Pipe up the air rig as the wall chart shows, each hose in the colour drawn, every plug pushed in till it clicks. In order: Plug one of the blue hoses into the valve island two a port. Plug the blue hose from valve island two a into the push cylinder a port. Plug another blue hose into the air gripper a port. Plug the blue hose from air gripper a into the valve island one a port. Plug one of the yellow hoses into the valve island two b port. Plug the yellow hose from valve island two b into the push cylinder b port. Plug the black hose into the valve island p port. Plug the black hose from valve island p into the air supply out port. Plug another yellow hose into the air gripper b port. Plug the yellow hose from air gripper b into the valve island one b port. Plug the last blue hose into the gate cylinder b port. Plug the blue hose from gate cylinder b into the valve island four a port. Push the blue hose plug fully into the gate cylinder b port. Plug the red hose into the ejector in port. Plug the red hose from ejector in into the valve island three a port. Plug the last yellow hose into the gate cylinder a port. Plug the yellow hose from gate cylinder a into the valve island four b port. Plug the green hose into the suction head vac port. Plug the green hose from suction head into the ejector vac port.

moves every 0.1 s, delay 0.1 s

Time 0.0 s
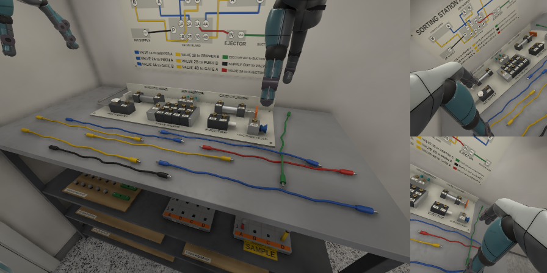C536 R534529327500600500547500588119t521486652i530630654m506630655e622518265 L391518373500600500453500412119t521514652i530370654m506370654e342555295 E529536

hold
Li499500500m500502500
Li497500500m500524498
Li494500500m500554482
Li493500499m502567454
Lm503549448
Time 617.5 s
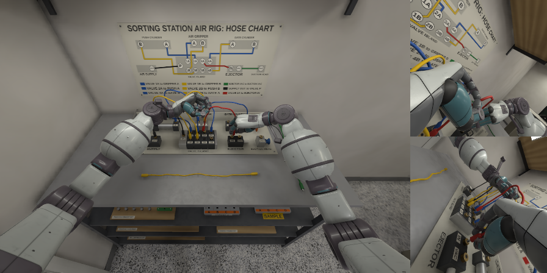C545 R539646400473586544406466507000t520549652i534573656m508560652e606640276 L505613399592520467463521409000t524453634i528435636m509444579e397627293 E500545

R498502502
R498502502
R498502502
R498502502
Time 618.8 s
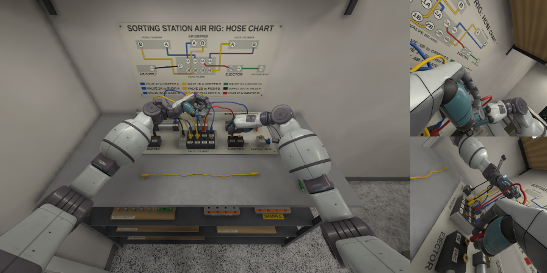C545 R537647402473586544406466507000t520549652i534573656m508560652e605640277 L505613399592520467463521409000t524453634i528435636m509444579e397627293 E500545

R498502502
hold
R499503501
R500504500
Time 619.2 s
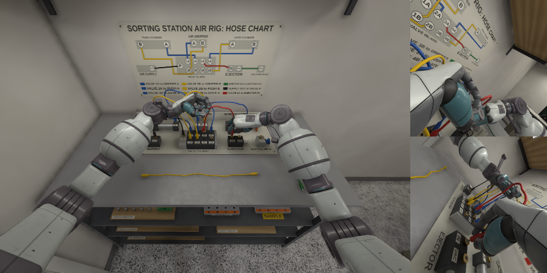C545 R537647402473586543406466507000t520549652i534572656m508560652e604640277 L505613399592520467463521409000t524453634i528435636m509444579e397627293 E500545

R500506500
R501505500
R500505500
hold
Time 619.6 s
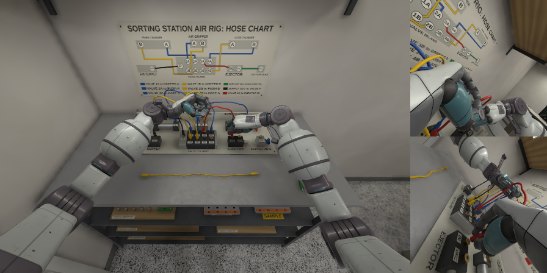C545 R537648402473586544406466507000t520549652i534573656m508560652e604640277 L505613399592520467463521409000t524453634i528435636m509444579e397627293 E500545

hold
R503506499504499507500t505521492i497484494m500493497
R505508497508499512500
R505511497507500511500t505522491i497483494m500493496
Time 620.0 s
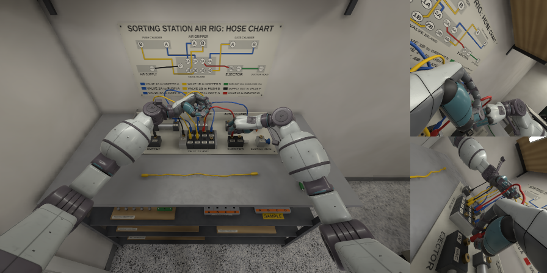C545 R538648402467582546408461505000t520549652i535573656m508560652e604641276 L505613399592520467463521409000t524453634i528435636m509444579e397627293 E500545

R502511499503500506500
R500510501
hold
hold
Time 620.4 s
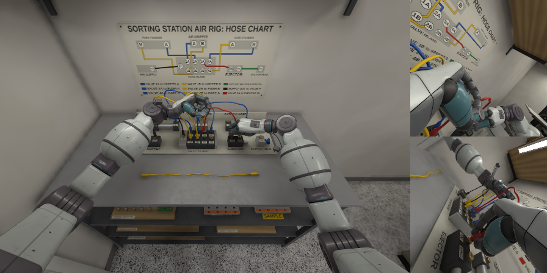C545 R538649402461577550412453503000t520550652i536573656m509560652e602645271 L505613399592520467463521409000t524453634i528435636m509444579e397628293 E500545

hold
hold
hold
hold
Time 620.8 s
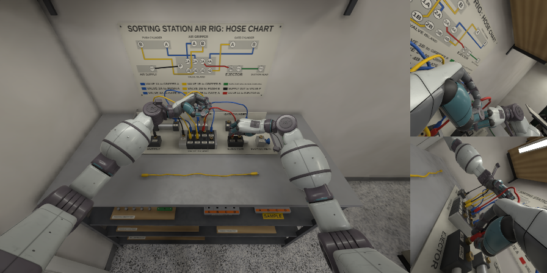C545 R538649401461577550412453503000t520550652i536573656m509560652e602645271 L505613399592520467463521409000t524453634i528435636m509444579e397628293 E500545

hold
hold
hold
hold
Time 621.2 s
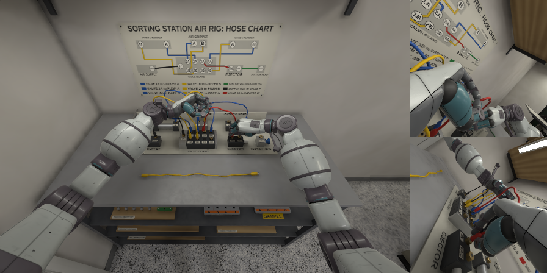C545 R538649401461577550412453503000t520550652i536573656m509560652e602645271 L505613399592520467463521409000t524453634i528435636m509444579e397627293 E500545

hold
hold
R498504500t504519493i495484494m498493497
R498500499t503508497i497492496m500502499
R498499499t502494501i498501499m501513502
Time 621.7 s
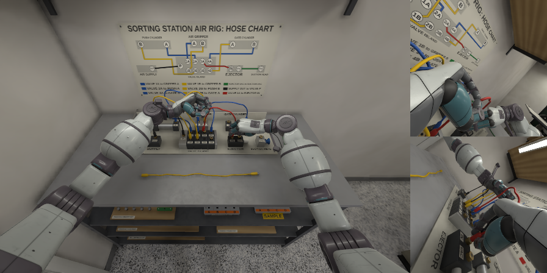C545 R538649401461577550412453503000t520550652i536573656m509560652e602645271 L505613399592520467463521409000t524453634i528435636m509444579e397628293 E500545

R498499500t502488502i500505499m500515502
R497498500498500498500t502487502i499505499m501517503
R497497501497500494500t502490501i499505499m499510501
R496494503495500489500t500497500i499502500m500504500
